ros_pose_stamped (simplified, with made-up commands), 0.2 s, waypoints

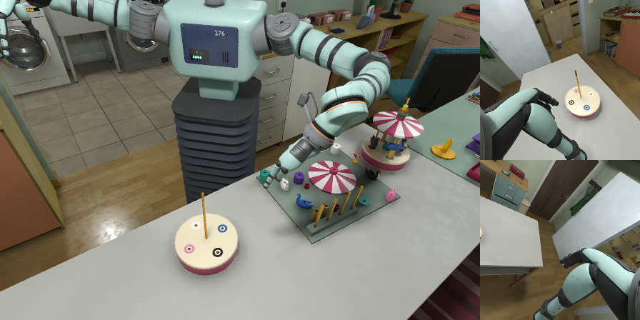R 459 -321 483, 0 1 -100, 100 0 0, 81, tips 13 -10 103, 18 89 104, 3 90 105. L 512 277 265, -34 -22 -91, -83 52 18, 60, tips 13 11 103, 13 -88 104, 5 -36 63. Base. Camera 1002 263 711, -75 -12 -65, -18 98 2
right_pose: {position: {x: 0.4593, y: -0.3212, z: 0.4827}, orientation: {x: -0.707, y: -0.707, z: -0.002, w: 0.001}}
right_gripper: {position: 0.0806}
right_thumb: {thumb_x: 0.0126, thumb_y: -0.0103, thumb_z: 0.1033}
right_index: {index_x: 0.0178, index_y: 0.0890, index_z: 0.1043}
right_middle: {middle_x: 0.0034, middle_y: 0.0896, middle_z: 0.1053}
left_pose: {position: {x: 0.5120, y: 0.2766, z: 0.2654}, orientation: {x: 0.489, y: -0.847, z: 0.012, w: 0.208}}
left_gripper: {position: 0.0600}
left_thumb: {thumb_x: 0.0127, thumb_y: 0.0106, thumb_z: 0.1032}
left_index: {index_x: 0.0131, index_y: -0.0877, index_z: 0.1043}
left_middle: {middle_x: 0.0049, middle_y: -0.0364, middle_z: 0.0630}
base: {forward: 0.0000, left: 0.0000, turn_left: 0.000}

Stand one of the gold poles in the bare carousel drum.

right_pose: {position: {x: 0.4591, y: -0.3208, z: 0.4836}, orientation: {x: -0.707, y: -0.707, z: -0.002, w: 0.001}}
left_pose: {position: {x: 0.4809, y: 0.3396, z: 0.2257}, orientation: {x: 0.447, y: -0.871, z: 0.049, w: 0.197}}
left_gripper: {position: 0.0603}
left_thumb: {thumb_x: 0.0127, thumb_y: 0.0103, thumb_z: 0.1033}
left_index: {index_x: 0.0137, index_y: -0.0891, index_z: 0.1042}
left_middle: {middle_x: 0.0049, middle_y: -0.0364, middle_z: 0.0629}
